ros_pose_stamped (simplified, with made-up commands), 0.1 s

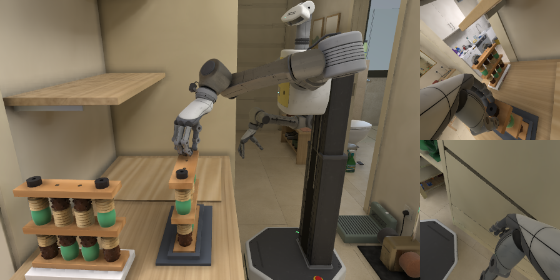R 223 -246 792, -38 -1 -93, 93 2 -38, 104, tips 9 -10 133, 25 112 135, 7 113 135, -11 113 131. L 525 575 1117, 1 0 -100, -60 -80 0, 33, tips 15 -26 134, 25 -75 136, 6 -75 135, -11 -76 132. Base. Camera 446 1361 1400, 2 -95 -31, -100 -2 -1
right_pose: {position: {x: 0.2226, y: -0.2457, z: 0.7923}, orientation: {x: -0.688, y: -0.700, z: 0.136, w: 0.135}}
right_gripper: {position: 0.1037}
right_thumb: {thumb_x: 0.0088, thumb_y: -0.0100, thumb_z: 0.1331}
right_index: {index_x: 0.0249, index_y: 0.1123, index_z: 0.1349}
right_middle: {middle_x: 0.0065, middle_y: 0.1127, middle_z: 0.1353}
right_ring: {ring_x: -0.0114, ring_y: 0.1131, ring_z: 0.1313}
left_pose: {position: {x: 0.5253, y: 0.5749, z: 1.1172}, orientation: {x: 0.948, y: -0.318, z: 0.004, w: 0.001}}
left_gripper: {position: 0.0327}
left_thumb: {thumb_x: 0.0146, thumb_y: -0.0264, thumb_z: 0.1342}
left_index: {index_x: 0.0250, index_y: -0.0752, index_z: 0.1357}
left_middle: {middle_x: 0.0065, middle_y: -0.0752, middle_z: 0.1355}
left_ring: {ring_x: -0.0114, ring_y: -0.0758, ring_z: 0.1317}
base: {forward: 0.0000, left: 0.0000, turn_left: 0.000}

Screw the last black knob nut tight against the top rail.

right_pose: {position: {x: 0.2226, y: -0.2458, z: 0.7922}, orientation: {x: -0.688, y: -0.700, z: 0.136, w: 0.135}}
right_index: {index_x: 0.0249, index_y: 0.1122, index_z: 0.1349}
right_middle: {middle_x: 0.0065, middle_y: 0.1127, middle_z: 0.1354}
right_ring: {ring_x: -0.0114, ring_y: 0.1130, ring_z: 0.1314}
left_pose: {position: {x: 0.5259, y: 0.5748, z: 1.1167}, orientation: {x: 0.994, y: -0.105, z: -0.003, w: 0.001}}
left_gripper: {position: 0.0328}
left_thumb: {thumb_x: 0.0148, thumb_y: -0.0264, thumb_z: 0.1343}
left_index: {index_x: 0.0243, index_y: -0.0758, index_z: 0.1357}
left_middle: {middle_x: 0.0065, middle_y: -0.0755, middle_z: 0.1355}
left_ring: {ring_x: -0.0114, ring_y: -0.0759, ring_z: 0.1316}
base: {forward: 0.0000, left: 0.0001, turn_left: 0.000}
